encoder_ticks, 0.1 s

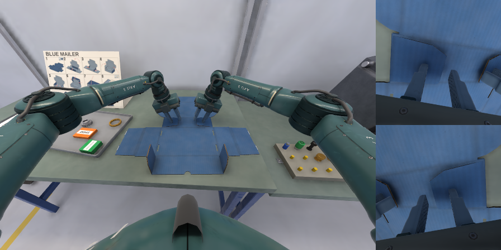R joints 86 18 -88 58 -78 77 -142, 590 -57 29, 0 33 -94, 0 -94 -33, 34. L joints 88 19 -91 60 -76 74 -141, 589 61 29, 1 -34 -94, 1 -94 34, 34. Torso joints 253. Base. Head 0 41. Camera 112 0 409, 75 0 -66, 0 -100 0
3032,2251,1047,2710,1160,2923,433,34,3049,2266,1010,2732,1186,2895,444,34,253,0,0,2048,2047,2517

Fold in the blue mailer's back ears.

3027,2249,1046,2704,1160,2923,429,35,3046,2263,1009,2727,1186,2895,442,35,252,0,0,2048,2046,2517
